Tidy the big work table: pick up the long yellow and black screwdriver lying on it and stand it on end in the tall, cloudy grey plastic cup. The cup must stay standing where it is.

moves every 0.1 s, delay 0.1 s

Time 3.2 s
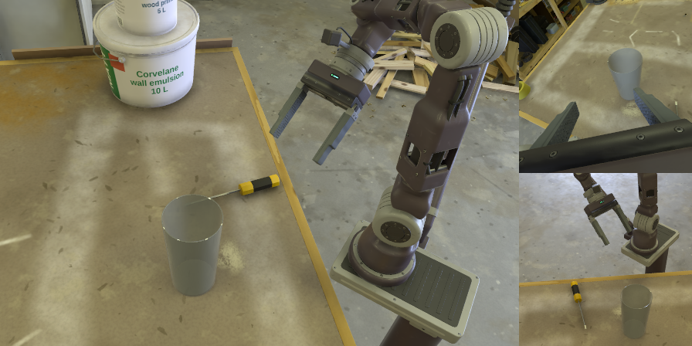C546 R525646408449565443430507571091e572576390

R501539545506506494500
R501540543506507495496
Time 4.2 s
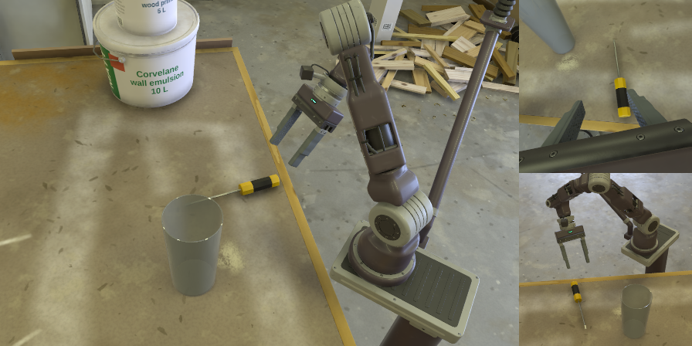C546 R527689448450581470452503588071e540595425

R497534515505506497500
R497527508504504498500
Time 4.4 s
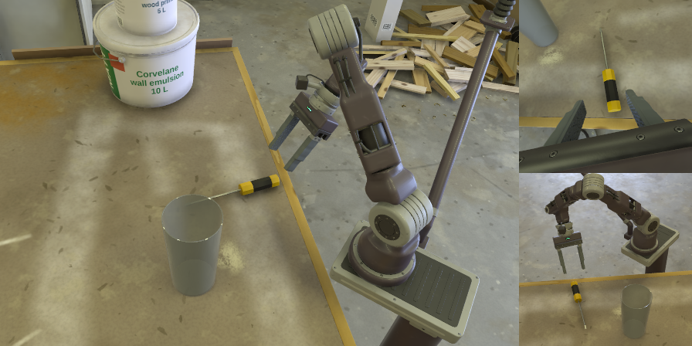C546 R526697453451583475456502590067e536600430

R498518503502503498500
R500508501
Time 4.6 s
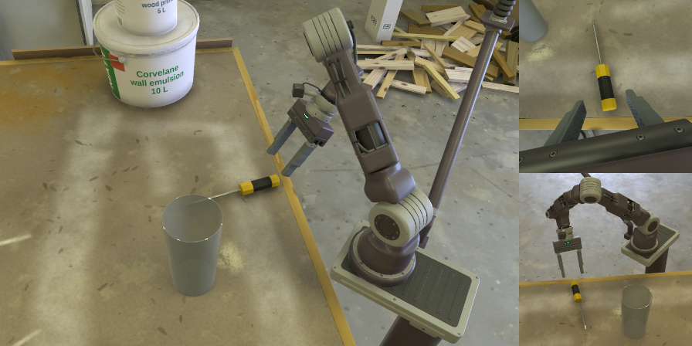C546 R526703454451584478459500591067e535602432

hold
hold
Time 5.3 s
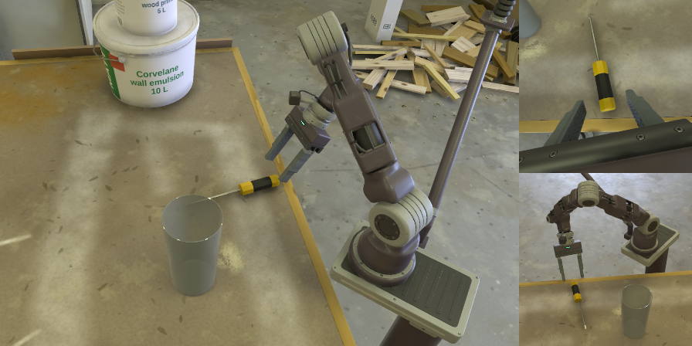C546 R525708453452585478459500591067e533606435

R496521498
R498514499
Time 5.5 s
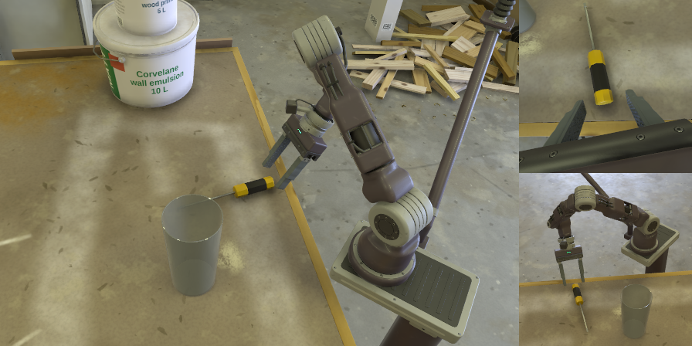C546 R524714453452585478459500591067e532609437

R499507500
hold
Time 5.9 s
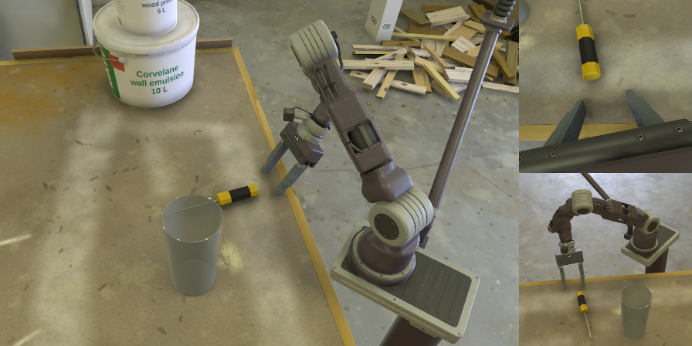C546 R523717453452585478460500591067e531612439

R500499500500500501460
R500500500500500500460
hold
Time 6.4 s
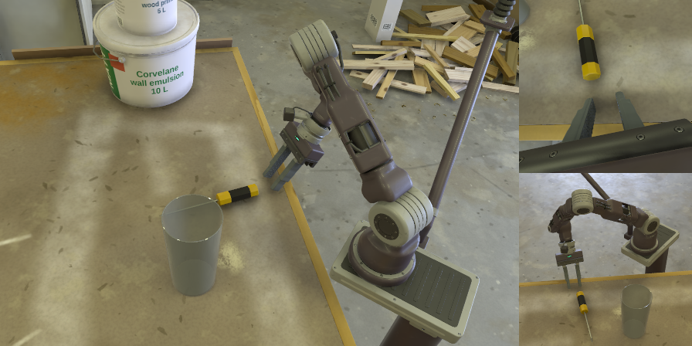C546 R523717453452585478460500591027e531612439

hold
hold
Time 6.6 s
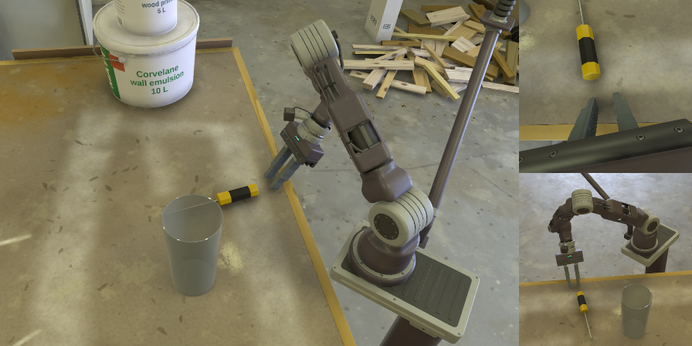C546 R523717453452585478460500591019e531612439

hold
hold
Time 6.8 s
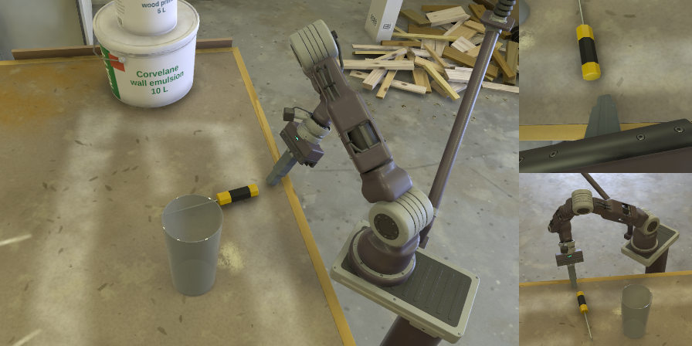C546 R523717453452585478460500591000e531612439

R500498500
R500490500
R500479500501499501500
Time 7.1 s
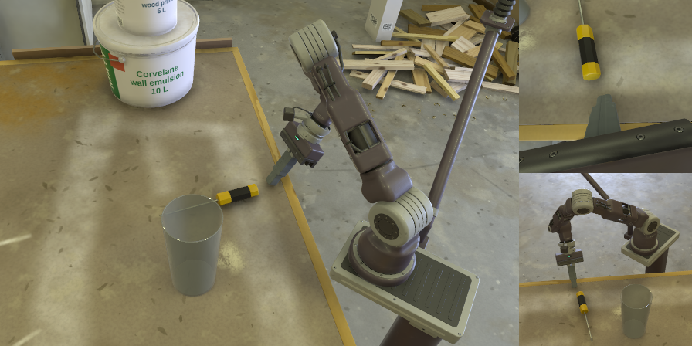C546 R523717453452585478460500591000e531612439

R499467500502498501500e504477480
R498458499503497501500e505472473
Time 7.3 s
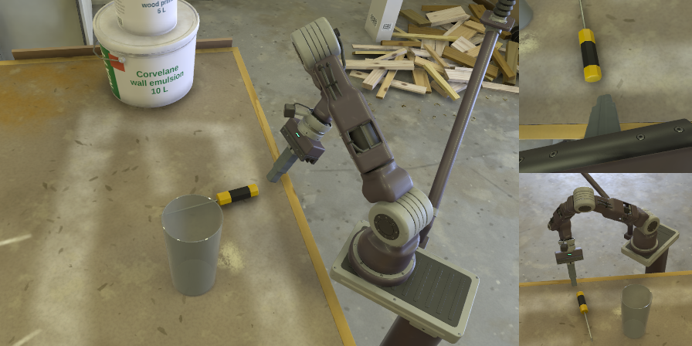C546 R523713453452585479459500591000e532609437

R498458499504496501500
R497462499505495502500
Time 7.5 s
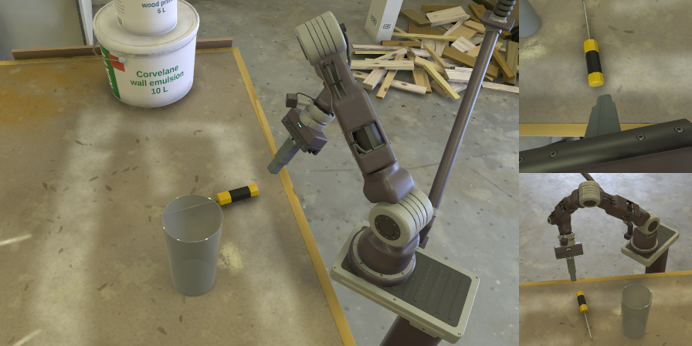C546 R523705453452585480457497590000e533603431

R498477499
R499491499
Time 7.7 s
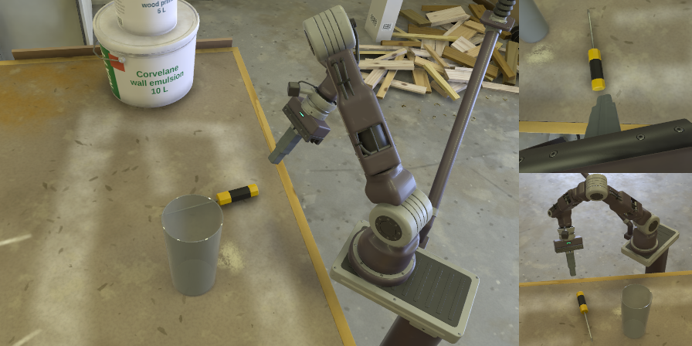C546 R522697452451585481454494589000e535597425

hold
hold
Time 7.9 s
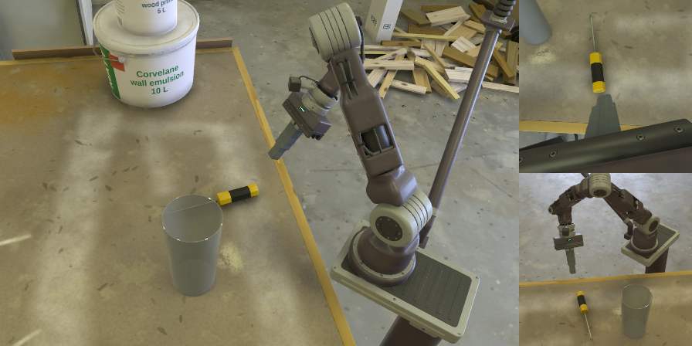C546 R522694452451585481454493588000e536596424

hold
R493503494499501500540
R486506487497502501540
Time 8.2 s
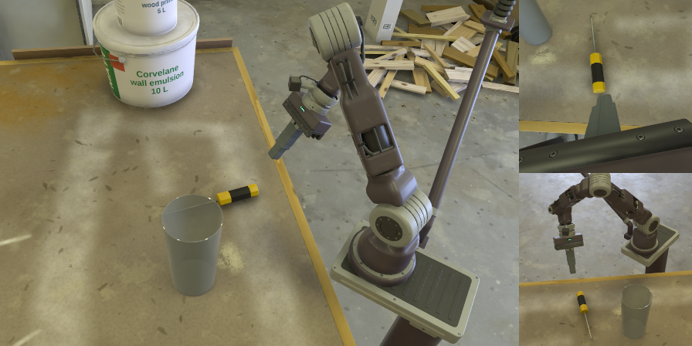C546 R522694452451585481454493588000e536596424

R481512483495504502540
R480516483494504502540
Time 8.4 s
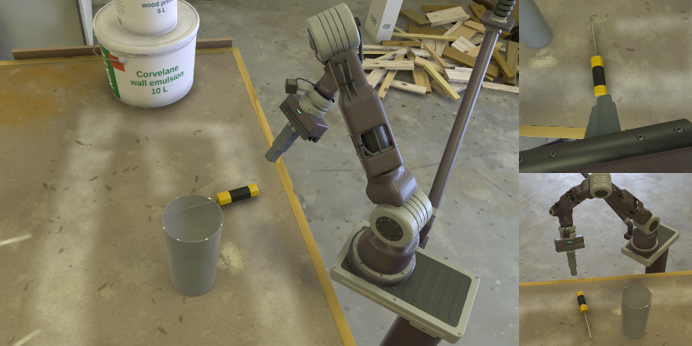C546 R519696450450585481455494589000e535596423

R484517487495504501540
R490516492496503501540
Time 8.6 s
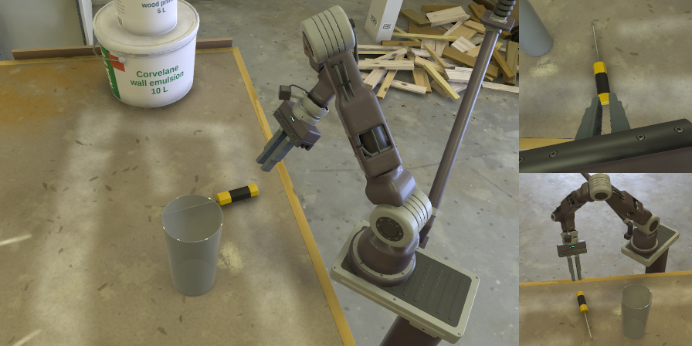C546 R515699446448583479458497591025e532598424

R496510496498502500524
hold
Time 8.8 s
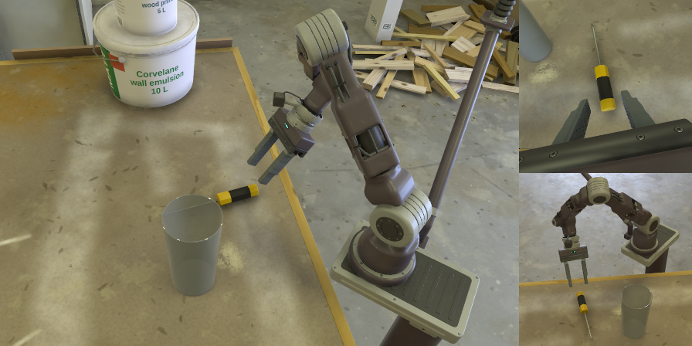C546 R513702445447582477460500592063e531600425

R500500500500500500500
hold
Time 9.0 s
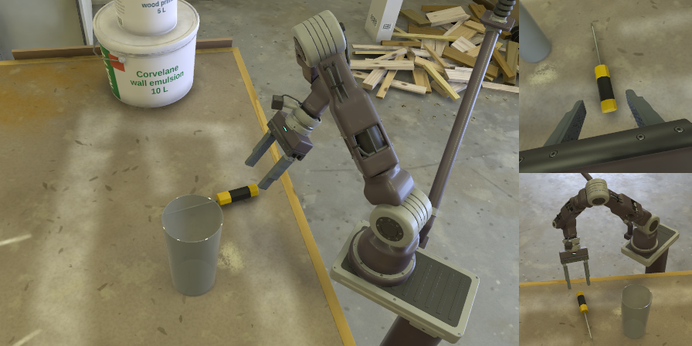C546 R512703444448582477461500592067e530601425

hold
R498512499
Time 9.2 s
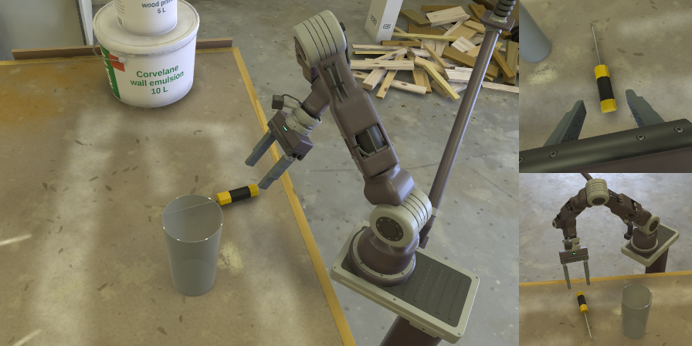C546 R512703444447582477460500592067e530601426

R496524498
R495528498
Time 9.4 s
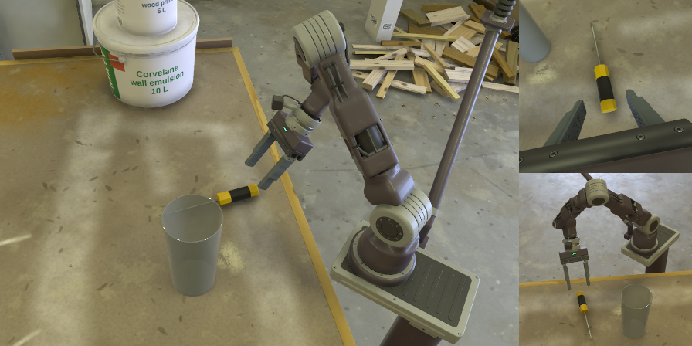C546 R512705444447582477460500592067e530602426

R496526498e489520512
R497521499
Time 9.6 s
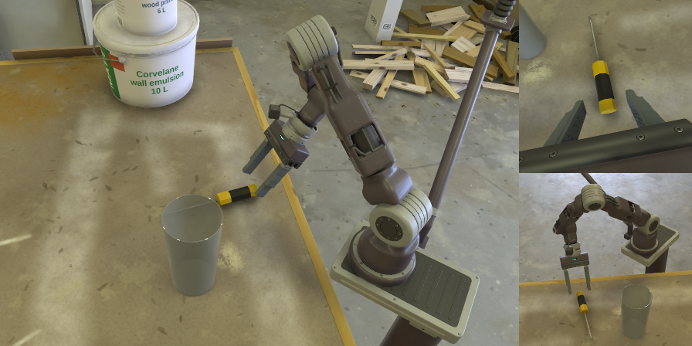C546 R511711444447582477460500592067e528606430

R498515499
hold
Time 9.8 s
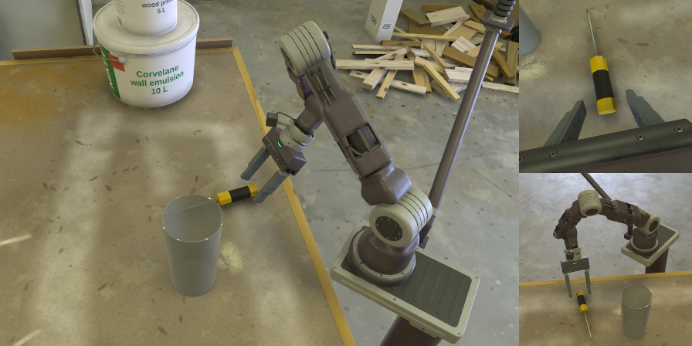C546 R510715443447582477460500592067e526610432

R499502500
hold
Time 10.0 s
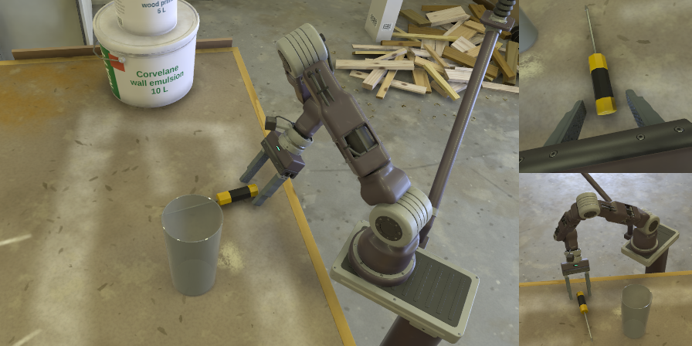C546 R510717443447582477460500592067e525611433

R500500500500499500460
R501500500500499500460
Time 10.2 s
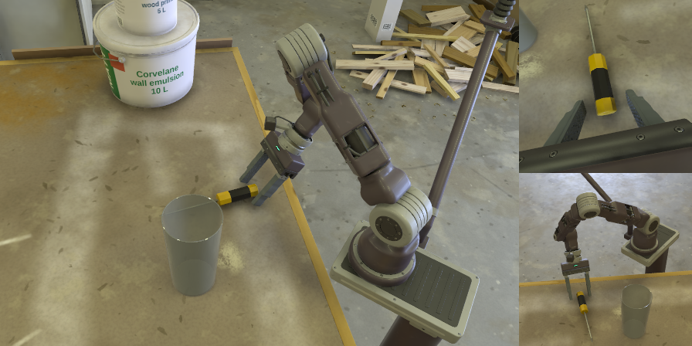C546 R510717443447582477460500592067e525611433

R500500500500500500460
R500500500500500500460
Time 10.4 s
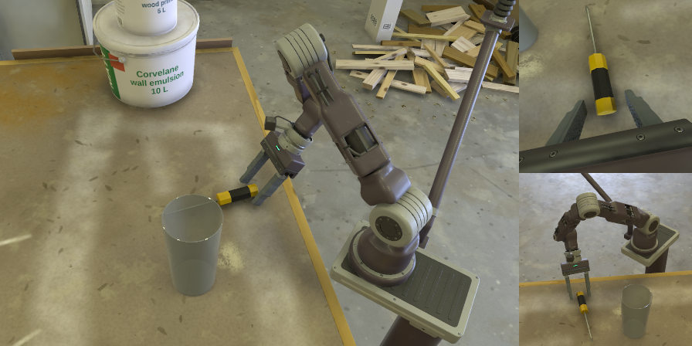C546 R510717443447582477460500592053e525611433

R500500499500500500469
hold
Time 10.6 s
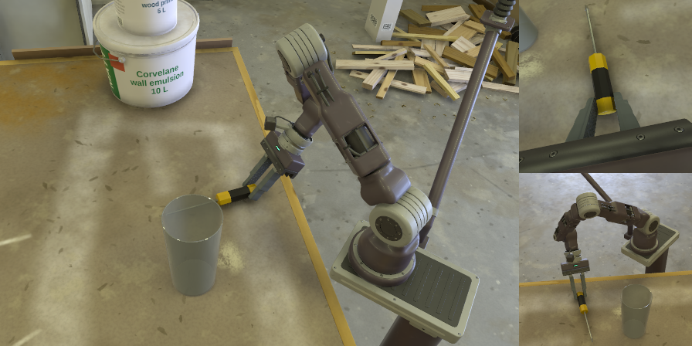C546 R510717443447582477460500592029e525611433

R500500500
hold
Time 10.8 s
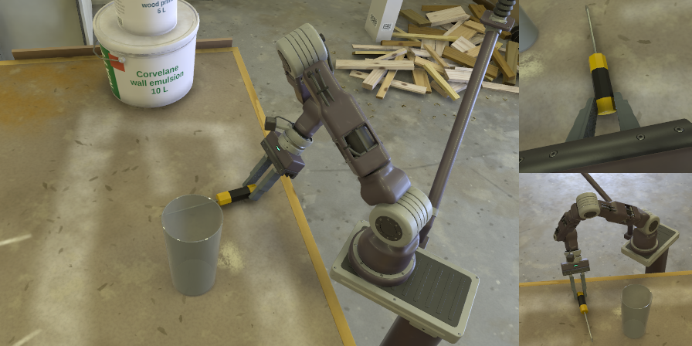C546 R510717443447582477460500592029e525611433

hold
hold
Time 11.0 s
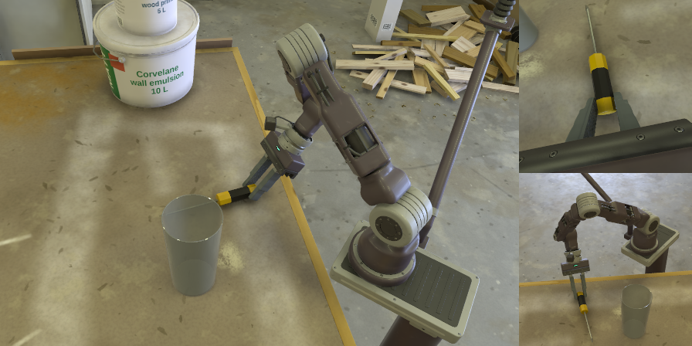C546 R510717443447582477460500592029e525611433

hold
hold
R500495500
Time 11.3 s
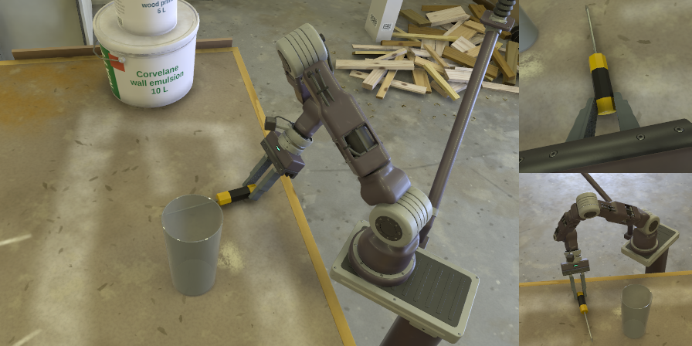C546 R510717443447582477460500592029e525611433

R500485500
R499472500501499501500
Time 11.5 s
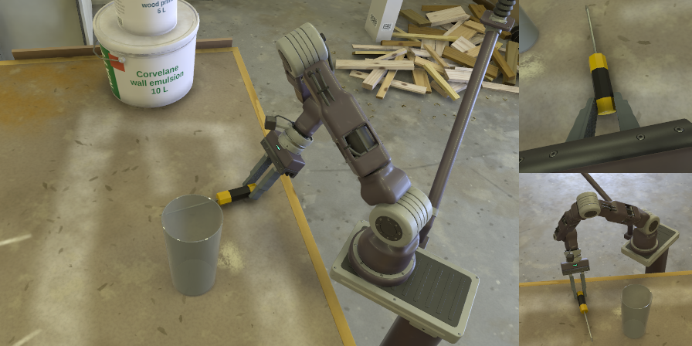C546 R510716443448582477460500592029e525611432

R499461500503498501500
R498457499504496501500
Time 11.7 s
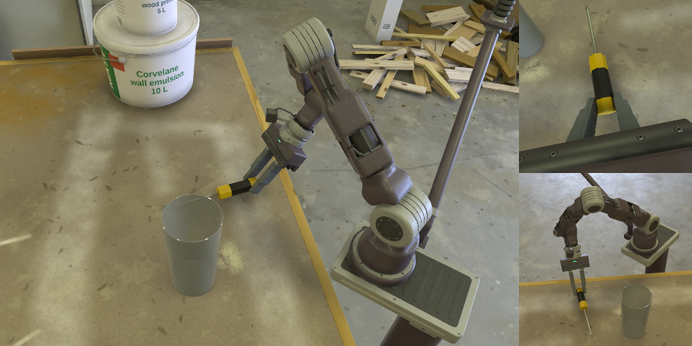C546 R510709443447582478459499591029e527606429

R498458499505495502500
R498469499504495502500
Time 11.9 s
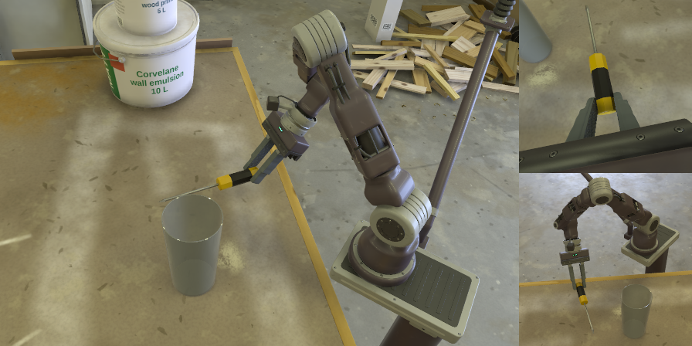C546 R510700443448583479456495590029e530599423

R499484500
hold
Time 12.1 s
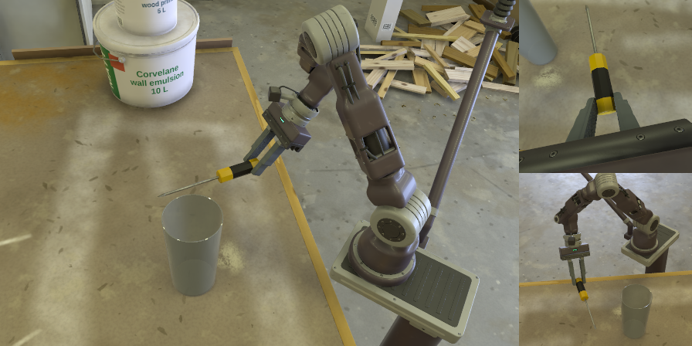C546 R509694443448583480454492588029e533594418

R500500500
hold
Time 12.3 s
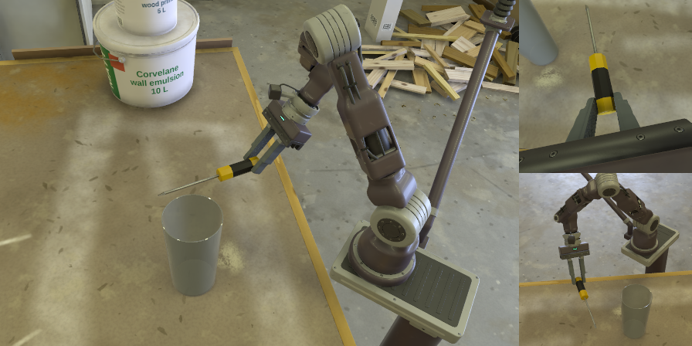C546 R509694443447582479453492588029e533594417

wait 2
R499487500504497501500e503493490
R498474499508493502500
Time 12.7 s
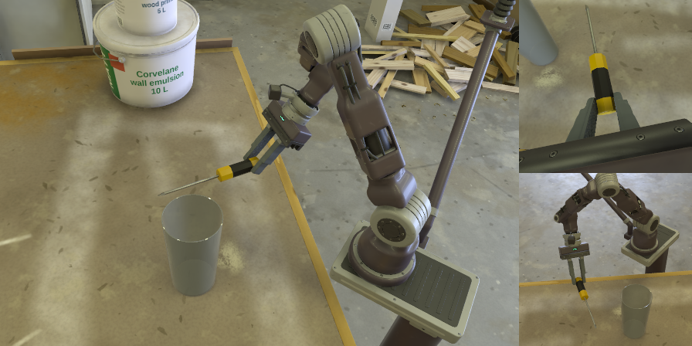C546 R509694443448583479453492588029e533594417

R497461499511490503500
R496454498513488503500
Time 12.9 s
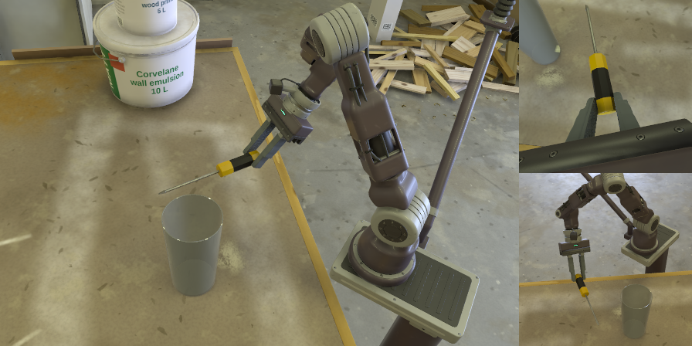C546 R509687443448583482448485584029e535590413

R495452498514487503500
R494452497515486503500
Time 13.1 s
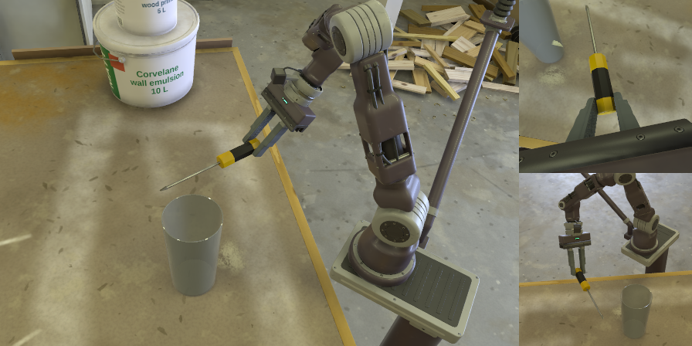C546 R508677442448584486441476577029e541585405

R493454496515486503500
R492455495515487502500
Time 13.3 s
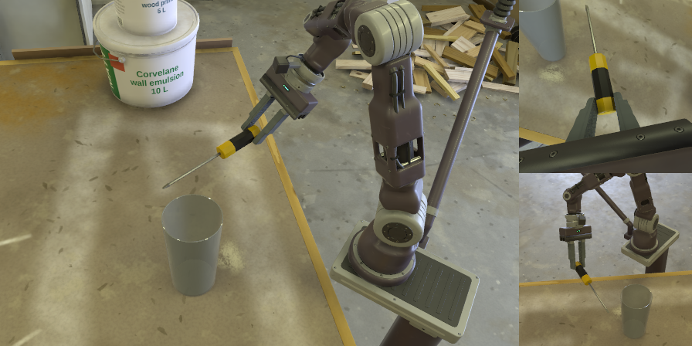C546 R507668442448585490434468568029e548581398

R492457495514487502500
R491459494514486501500
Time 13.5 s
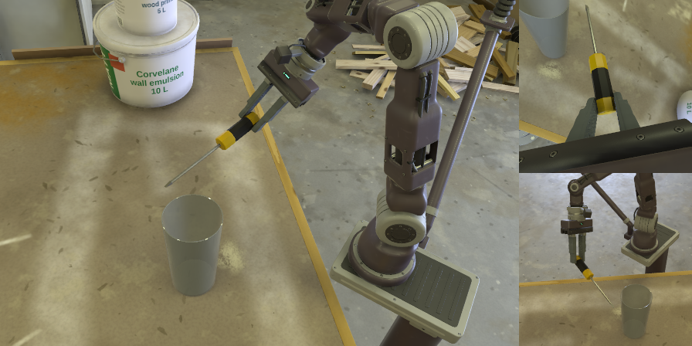C546 R505658441448585494428460558029e557578393

R490461493515486501500
R489463492515486501500
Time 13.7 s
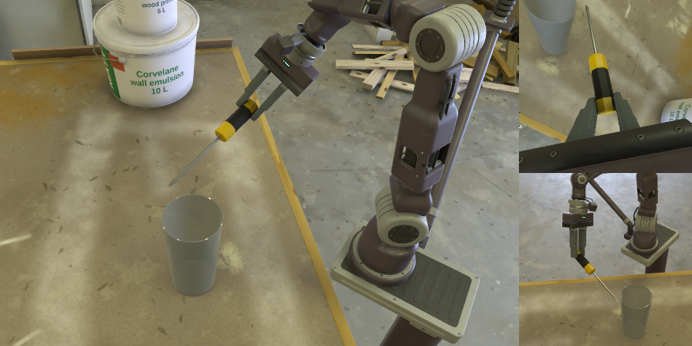C546 R504650440449586497423455545029e565576390

R488464491515486500500
R487465490514486500500
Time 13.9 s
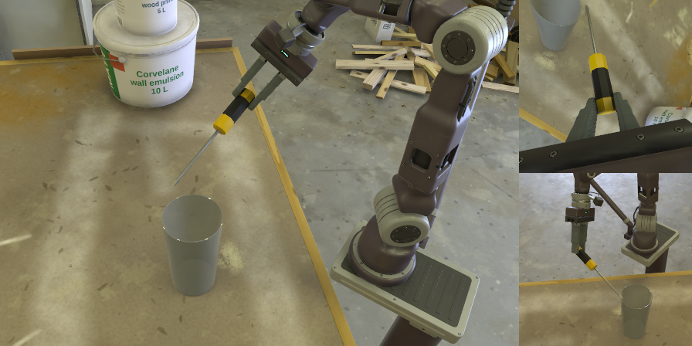C546 R501642438449586502419451532029e572576389

R487467489514486499500
R487470488514486499500
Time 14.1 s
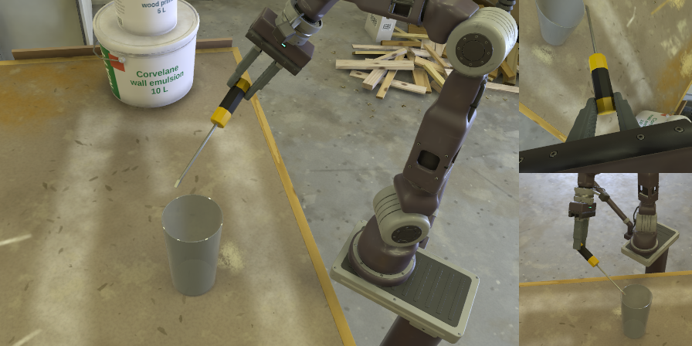C546 R499635436449586506416449519029e576576388

R485472486515486499500
R484474485514486498500
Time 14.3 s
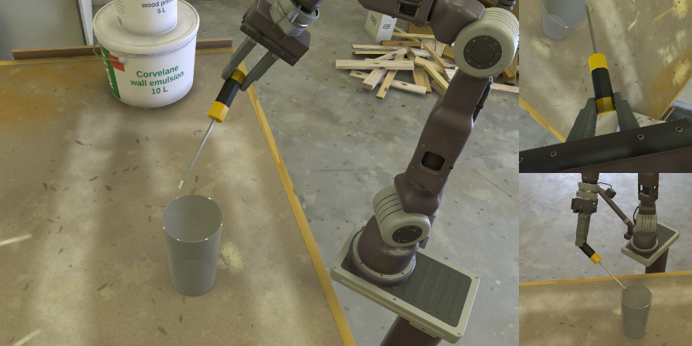C546 R496629433450586510414449505029e577576388

R484475484514486498500
R483477484514487497500
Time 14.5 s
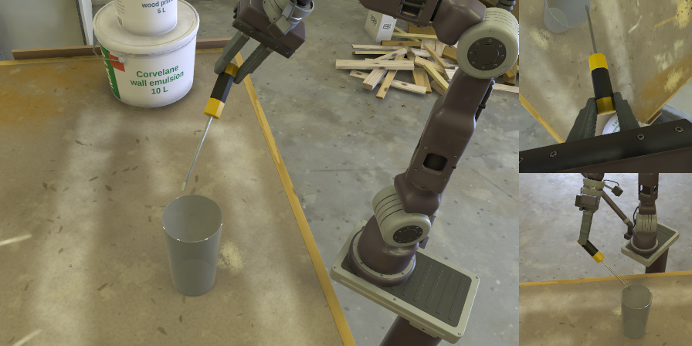C546 R492624430450586514413451491029e578576388

R482480482514487497500
R482482481514486496500
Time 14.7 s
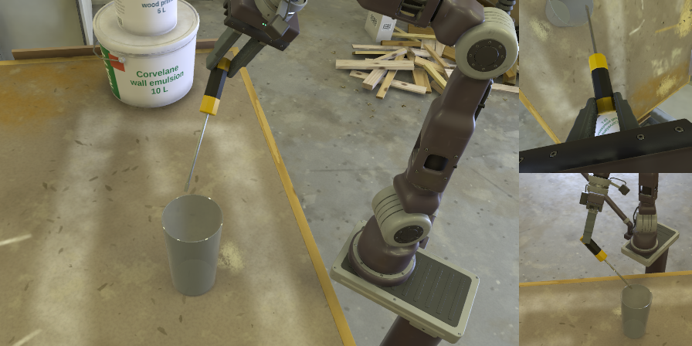C546 R489619427451585518413455478029e576575387

R482484478514486496500
R481486477514486496500
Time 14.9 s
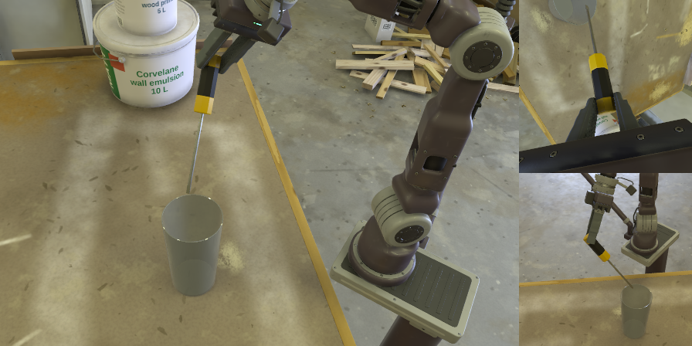C546 R485615423452585522415461465029e574575386

R480488476513486496500
R480490474513486495500
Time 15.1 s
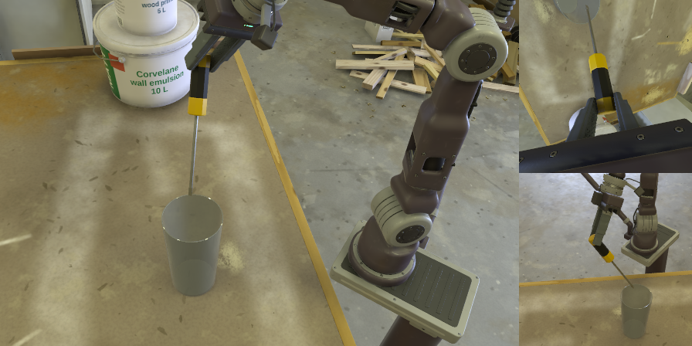C546 R481612418452584526418468453029e571575385

R480492472514487494500
R480495471514487494500
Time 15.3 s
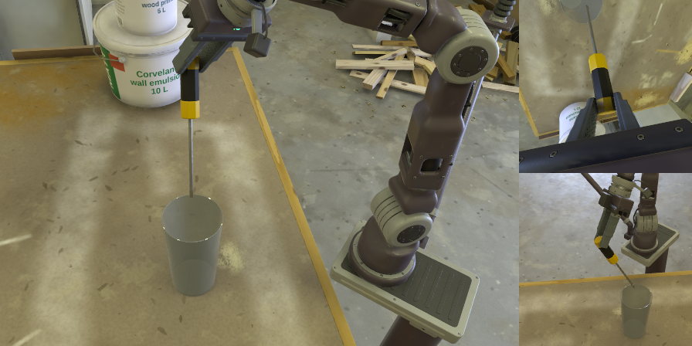C546 R477610413453584529422476442029e568576384

R481497471512487494500
R483499473511489495500
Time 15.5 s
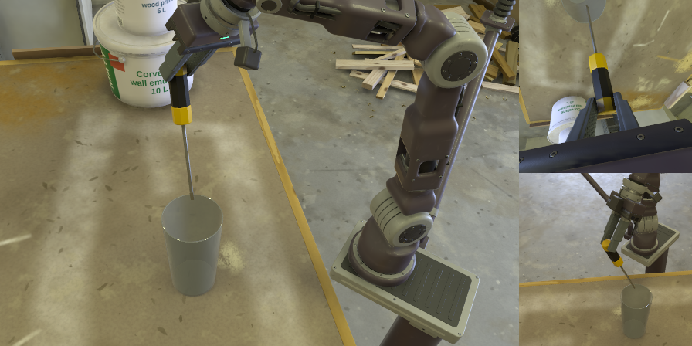C546 R473610407455583533426486434029e563576382

R486500476509491496500
R490501481507493497500
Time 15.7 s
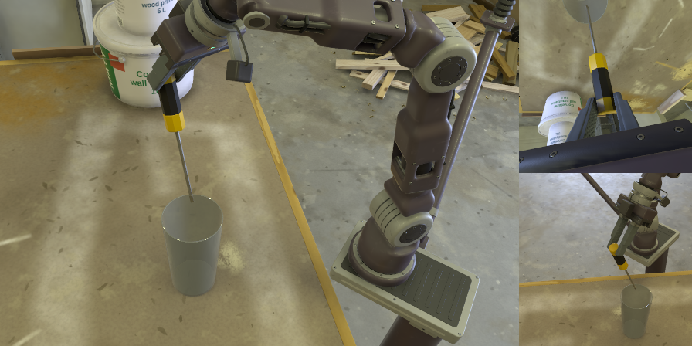C546 R469609401455582536431494428029e559577380

R494501489504496498500
R498500496501498499500
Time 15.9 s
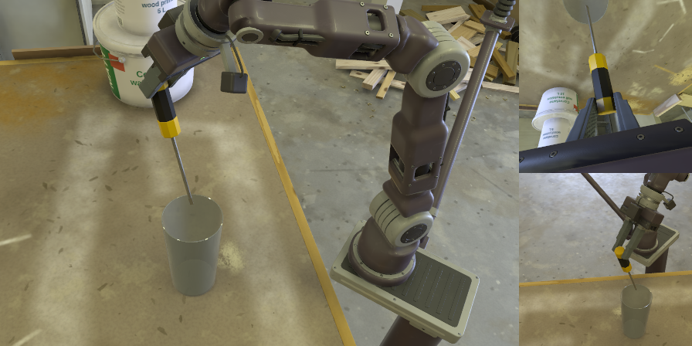C546 R468610398455581538434499424029e557577378

hold
R500500500
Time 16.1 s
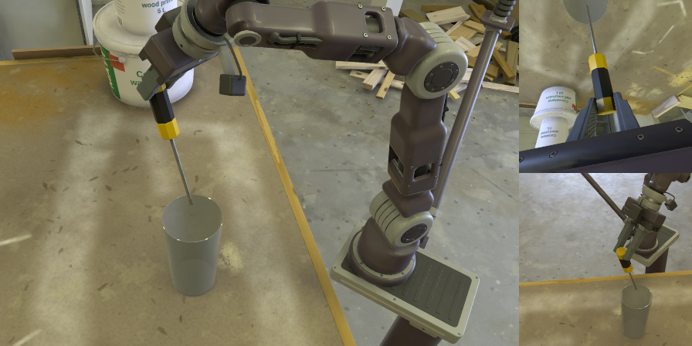C546 R467610397455581538435500424029e556578378

hold
R501505500
R502514499
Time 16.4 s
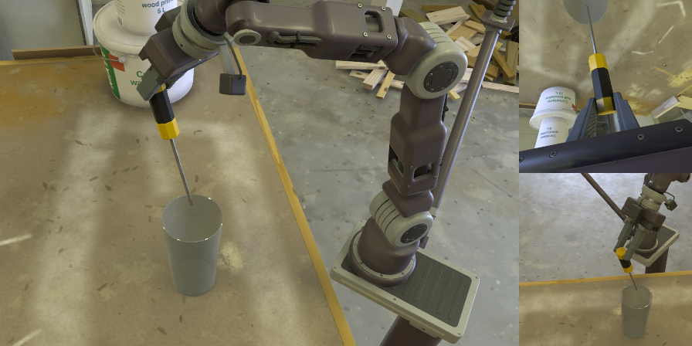C546 R467610397455581538435500424029e556578378

R503525498
R504536496
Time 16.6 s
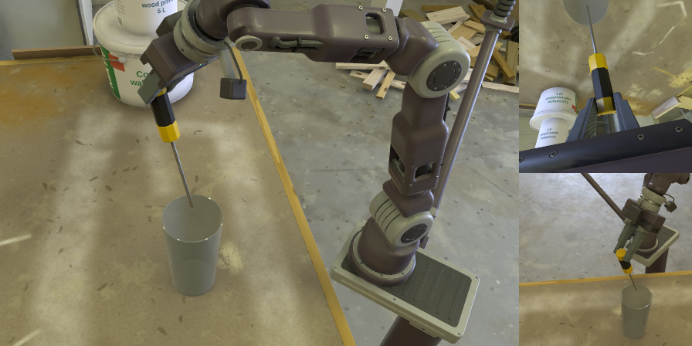C546 R468612397455581538435500424029e557577378

R505542496
R506546495499500499500
